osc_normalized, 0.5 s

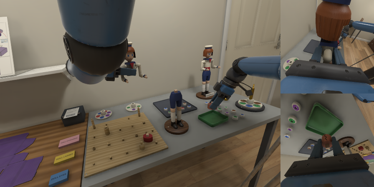R 378 -331 823, 36 25 -90, -57 82 0, 32. L 576 12 1049, -12 -95 -27, -99 13 0, 34. Base. Camera 56 286 1173, 80 -47 -37, -54 -83 -11

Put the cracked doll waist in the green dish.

[-0.017, -0.023, -0.102, -0.004, 0.003, -0.024, 0.51, 0.000, 0.000, 0.000, 0.000, 0.000, 0.000, 0.49, 0.000, 0.000, 0.000]
